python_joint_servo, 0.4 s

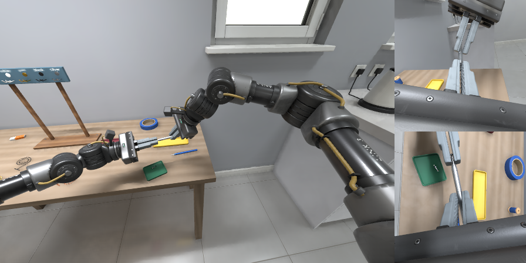R joints 100 18 -85 93 -61 -3 -125, 610 16 163, 33 53 -78, 84 22 50, 9. L joints 73 47 -90 99 4 24 -128, 596 90 153, 25 -97 0, -89 -23 -40, 4. Torso joints 605. Camera 137 -13 517, 80 -12 -58, -15 -99 0
right.servo_j([1.737, 0.321, -1.486, 1.630, -1.061, -0.048, -2.177])
right.gripper.move(0.009)
left.servo_j([1.272, 0.824, -1.563, 1.736, 0.076, 0.418, -2.234])
left.gripper.move(0.004)
torso.move(0.605)

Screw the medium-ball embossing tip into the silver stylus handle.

right.servo_j([1.738, 0.321, -1.485, 1.628, -1.063, -0.046, -2.177])
right.gripper.move(0.000)
left.servo_j([1.319, 0.824, -1.648, 1.736, 0.145, 0.417, -2.869])
left.gripper.move(0.019)
